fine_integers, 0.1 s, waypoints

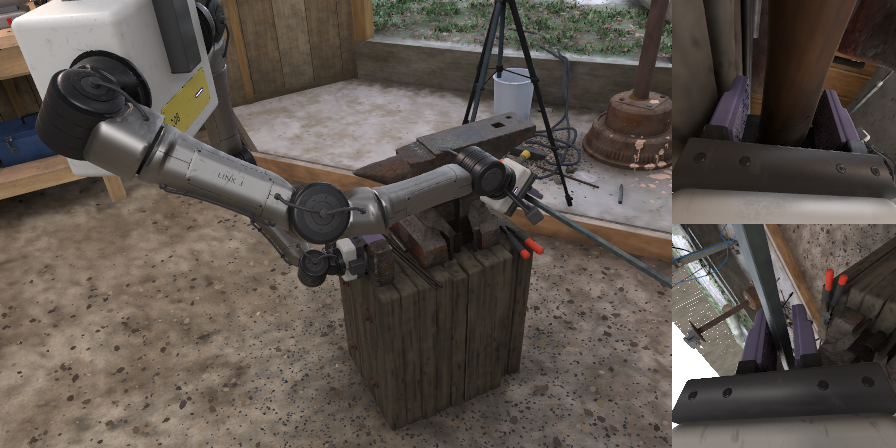R 722 87 776, 62 45 -64, -52 -38 -77, 18. L 396 185 560, 87 49 -6, 4 6 100, 62. Base. Camera 548 -928 1433, -18 80 -57, 98 15 -10
72162,8664,77617,-20686,10459,-4876,1812,39622,18474,56009,9205,16462,15125,6173,0,0,0

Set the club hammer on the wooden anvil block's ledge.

72222,8676,77696,-20730,10435,-4895,4671,35189,15859,56947,9200,16496,15128,6171,-5,10,1
